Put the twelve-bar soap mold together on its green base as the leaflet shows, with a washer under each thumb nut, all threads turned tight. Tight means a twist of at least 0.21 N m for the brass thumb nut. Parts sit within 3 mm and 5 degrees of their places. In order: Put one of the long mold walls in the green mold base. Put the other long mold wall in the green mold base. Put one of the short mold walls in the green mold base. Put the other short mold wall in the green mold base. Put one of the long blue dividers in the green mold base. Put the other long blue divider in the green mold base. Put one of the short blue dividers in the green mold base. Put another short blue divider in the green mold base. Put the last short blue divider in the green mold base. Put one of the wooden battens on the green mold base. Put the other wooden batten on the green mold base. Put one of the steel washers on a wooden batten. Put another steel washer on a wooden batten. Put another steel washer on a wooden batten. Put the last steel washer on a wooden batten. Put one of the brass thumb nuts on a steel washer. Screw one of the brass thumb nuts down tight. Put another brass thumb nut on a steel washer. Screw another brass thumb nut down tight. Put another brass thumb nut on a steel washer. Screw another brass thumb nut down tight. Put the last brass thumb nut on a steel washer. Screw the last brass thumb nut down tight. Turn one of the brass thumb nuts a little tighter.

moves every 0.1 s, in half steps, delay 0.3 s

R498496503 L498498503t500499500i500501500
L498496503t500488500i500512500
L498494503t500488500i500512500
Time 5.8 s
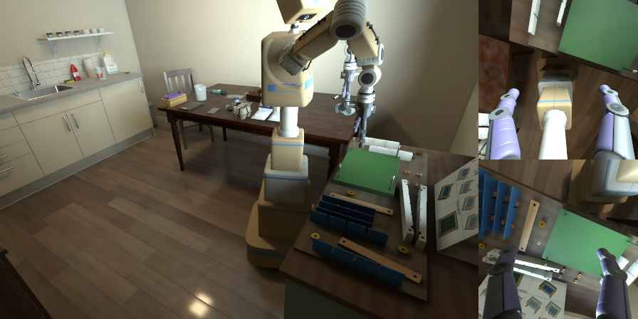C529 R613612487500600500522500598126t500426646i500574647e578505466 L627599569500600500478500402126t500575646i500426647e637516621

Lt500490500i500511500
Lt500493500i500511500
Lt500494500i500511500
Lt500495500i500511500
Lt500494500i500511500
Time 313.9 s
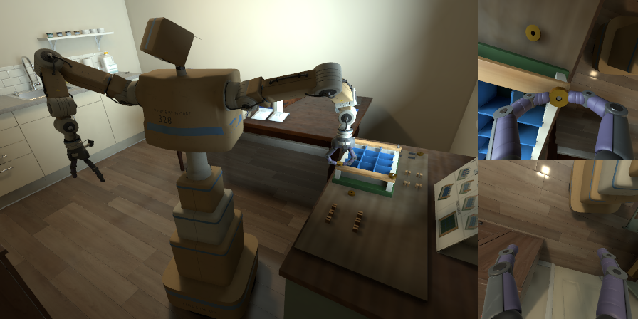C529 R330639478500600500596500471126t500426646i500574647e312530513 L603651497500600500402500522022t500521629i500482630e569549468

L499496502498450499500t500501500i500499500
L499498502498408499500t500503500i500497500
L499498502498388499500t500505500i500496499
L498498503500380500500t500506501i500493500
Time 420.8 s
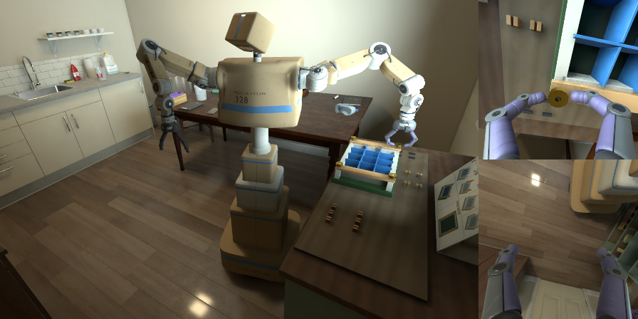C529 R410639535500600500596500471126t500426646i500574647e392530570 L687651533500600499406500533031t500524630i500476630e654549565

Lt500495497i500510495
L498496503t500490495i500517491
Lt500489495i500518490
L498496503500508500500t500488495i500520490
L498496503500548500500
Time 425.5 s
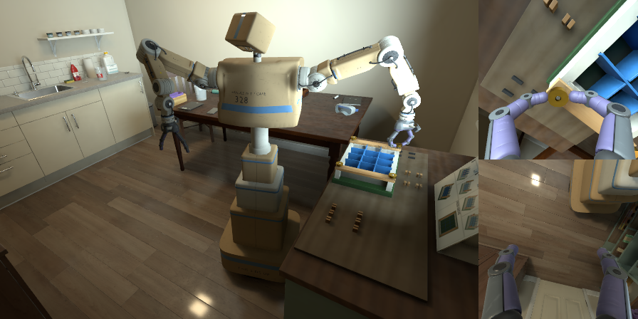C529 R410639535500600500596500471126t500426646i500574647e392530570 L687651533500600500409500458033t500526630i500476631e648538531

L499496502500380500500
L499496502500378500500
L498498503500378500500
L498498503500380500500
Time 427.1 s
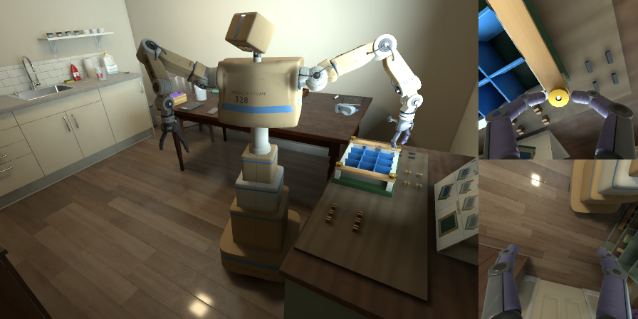C529 R410639535500600500596500471126t500426646i500574647e392530570 L687651533501600500570500571037t500527630i500474631e652539555

L499496502500382500500
L499496502500380500500
L499498502500380500500
L499498502500380500500
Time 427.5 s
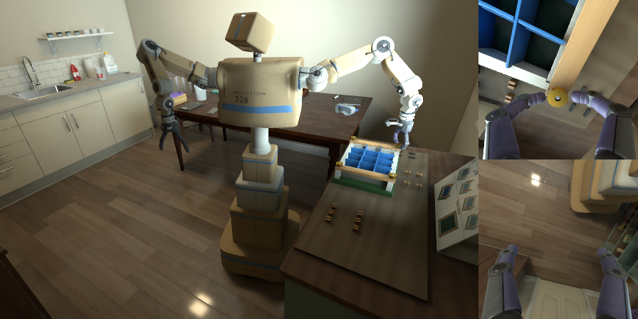C529 R410639535500600500596500471126t500426646i500574647e392530570 L687651533501600500490501599037t500527630i500474631e653543560

L498496503499386502500
L498496503500428500500
L499496502500474500500
hold
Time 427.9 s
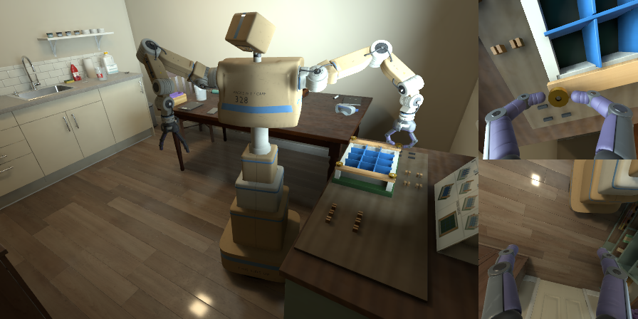C529 R410639535500600500596500471126t500426646i500574647e392530570 L687651533500600500417500556037t500527630i500474631e654548565

L499498502500500500500
hold
Lt500493500i500505500
hold
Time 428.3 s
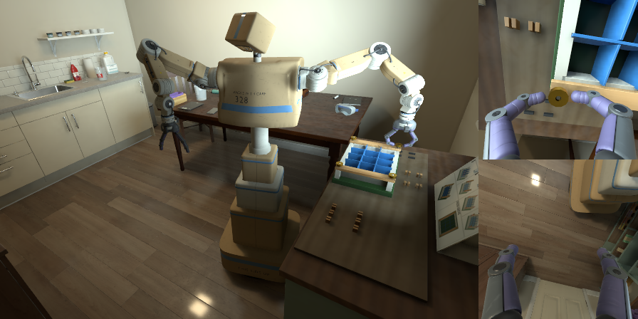C529 R410639535500600500596500471126t500426646i500574647e392530570 L687651533500600500407500537037t500527630i500474631e654549565

Li500505500
Lt500503500i500505500
Lt500501499i500504498
Lt500495497i500511495
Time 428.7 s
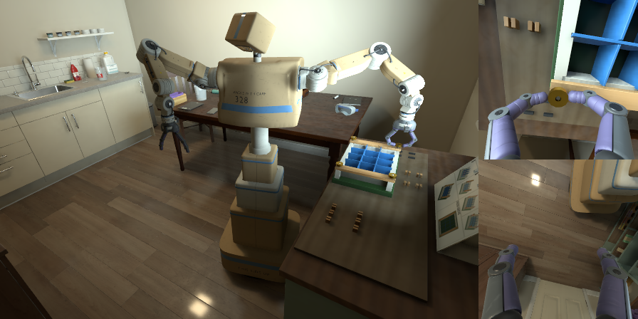C529 R410639535500600500596500471126t500426646i500574647e392530570 L687651533500600500407500537027t500522630i500478631e654549565

Lt500489495i500517490
Lt500489495i500518490
L498496503500508500500t500488495i500520490
L498494503500550500500
L498496503500594500500
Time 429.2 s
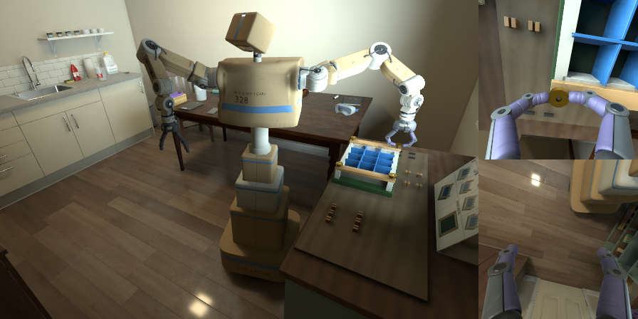C529 R410639535500600500596500471126t500426646i500574647e392530570 L687651533500600500407500537024t500522629i500481630e654549565

L498496503500616500500t500488494
L499496504500620500500
L498496503500624500500
L499496504498620499500
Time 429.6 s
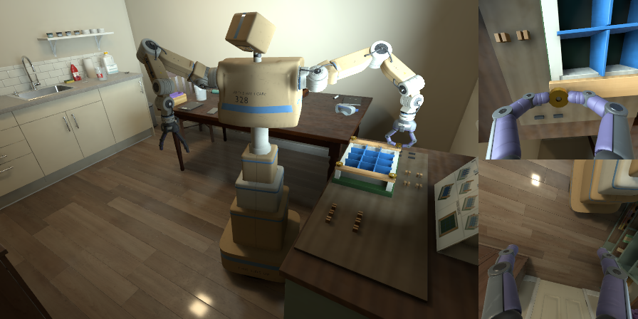C529 R410639535500600500596500471126t500426646i500574647e392530570 L687651533500600500432500573022t500521629i500482630e654546562

L499496504498622499500
L499496504500622500500
L501496503500622500500
L501496503500622500500
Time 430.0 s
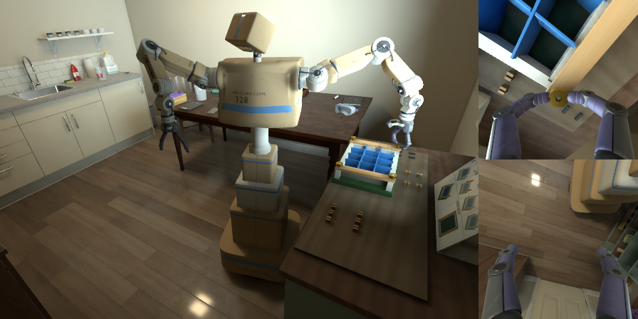C529 R410639535500600500596500471126t500426646i500574647e392530570 L687651533500600500513500599022t500520629i500482630e653541557

L501496503498622499500
L501496503498620499500
L501496503500620500500
L501496503500622500500
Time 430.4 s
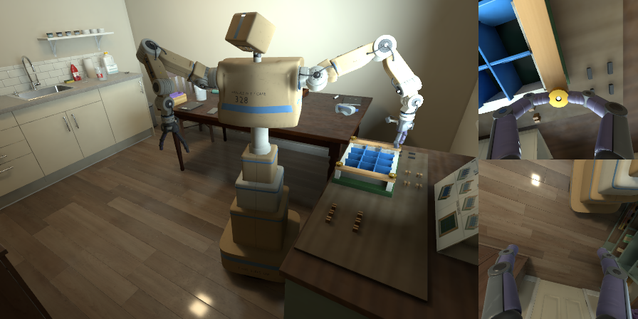C529 R410639535500600500596500471126t500426646i500574647e392530570 L687651533500600500585500552022t500520629i500482630e652538551

L501496503498624499500e496494478
L499496502498620499500
L499496502498620499500
L499496502500620500500
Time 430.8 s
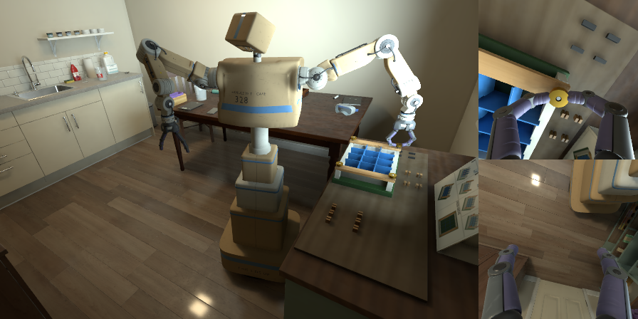C529 R410639535500600500596500471126t500426646i500574647e392530570 L687651533500600500594500467022t500520629i500482630e650537545

L499496502500622500500
L499496502500620500500
L499496502498622499500
L499496502498620499500
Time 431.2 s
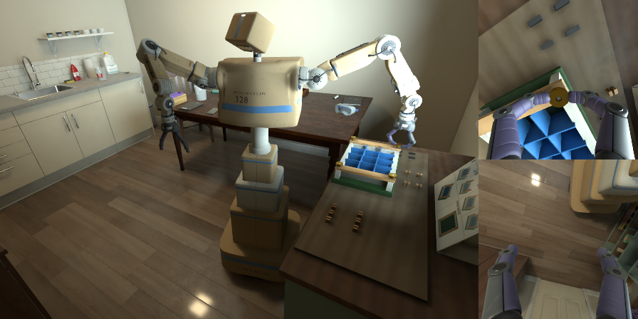C529 R410639535500600500596500471126t500426646i500574647e392530570 L687651533500600500535500406022t500520629i500482630e649536539

L499496502500620500500
L499496502500620500500
L499496502500618500500
L499496502500620500500
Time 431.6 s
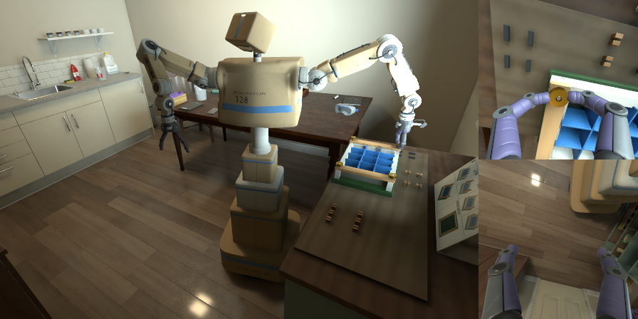C529 R410639535500600500596500471126t500426646i500574647e392530570 L687652533500600500449500414022t500520629i500482630e648537533

L499496502500620500500
L498496503500614500500
L498496503500572500500
hold
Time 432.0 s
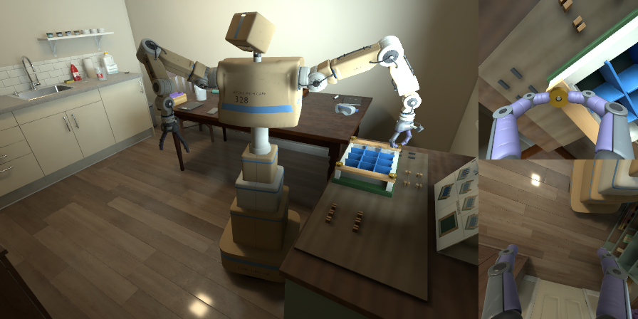C529 R410639535500600500596500471126t500426646i500574647e392530570 L687652533500600500401500484022t500520629i500482630e647540527

hold
hold
Lt500494497i500510496
L498496503500490500500t500501500i500501500
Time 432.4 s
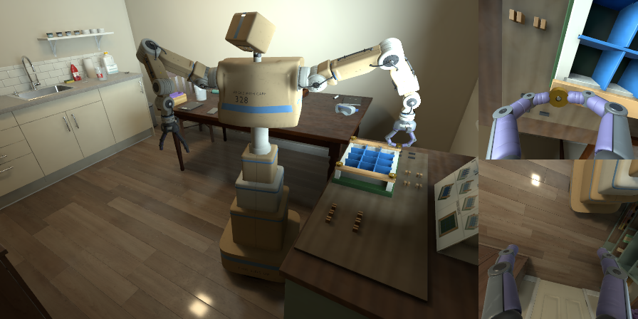C529 R410639535500600500596500471126t500426646i500574647e392530570 L687652533500600500404500527022t500520629i500482630e647541525

L498496503500450500500t500502500i500498500
L498496503500408500500t500504500i500497500
L499498502498386499500t500506500i500494500
L499498502498380499500i500495499
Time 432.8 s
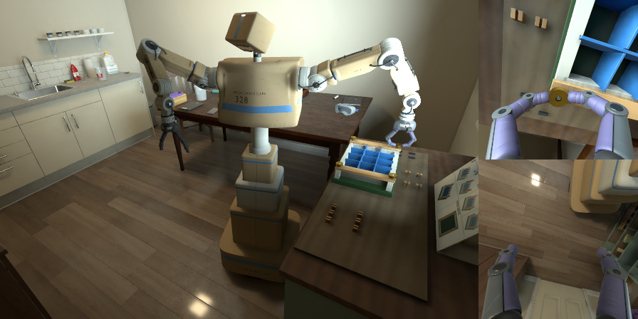C529 R410639535500600500596500471126t500426646i500574647e392530570 L687651533500600500401500512026t500522630i500480631e647540526

L501496503500380500500t500502501i500496500
L499496502500378500500i500499500
L499498502500380500500t500499500
L499498502500378500500
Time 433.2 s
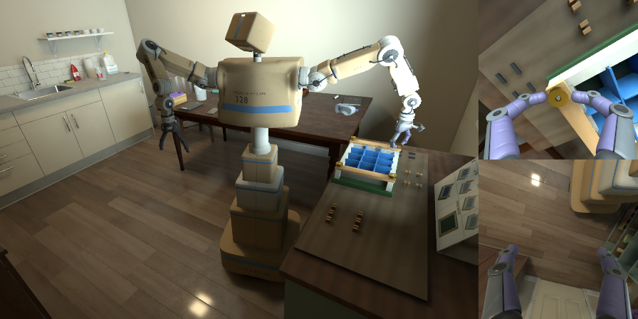C529 R410639535500600500596500471126t500426646i500574647e392530570 L687651533500600500425500434037t500528630i500474630e648538531

L499496502500382500500
L499496502500378500500e505494535
L498496503500380500500
L498496503500380500500
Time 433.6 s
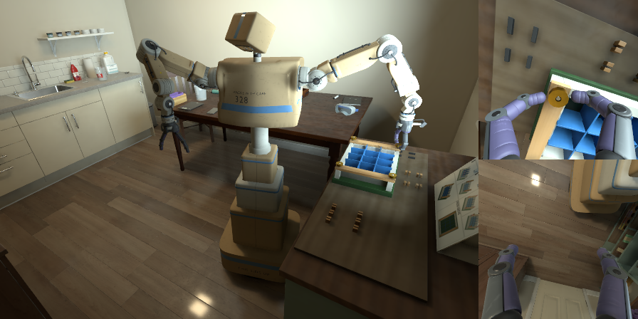C529 R410639535500600500596500471126t500426646i500574647e392530570 L687652533500600500503500400036t500527630i500474630e649537537

L499498502500380500500
L499498502500380500500
L499496502500378500500
L501496503502378501500
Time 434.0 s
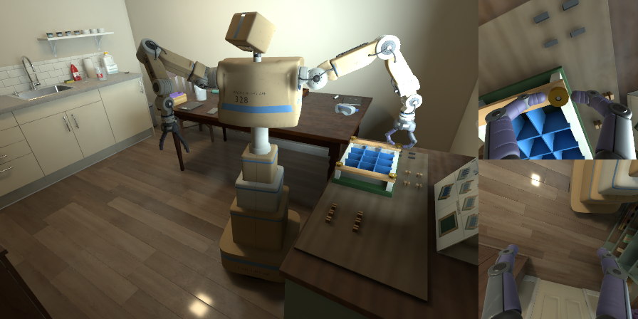C529 R410639535500600500596500471126t500426646i500574647e392530570 L687652533500600499578500438036t500527630i500474630e650537544

L499496502502380501500
L499498502500380500500
L499498502500378500500
L498498503500378500500
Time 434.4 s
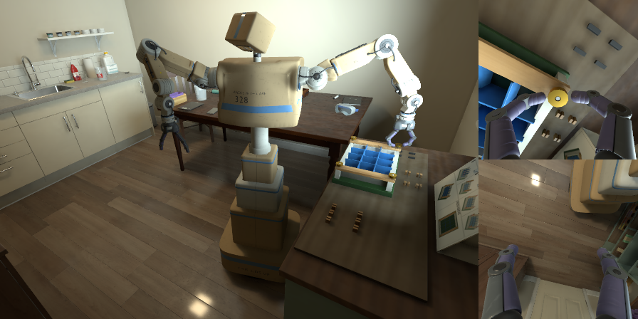C529 R410639535500600500596500471126t500426646i500574647e392530570 L687651533500600500598500521036t500527630i500474630e652538550

L499496502500380500500
L499496502500380500500
L499496502500382500500
L499496502500380500500
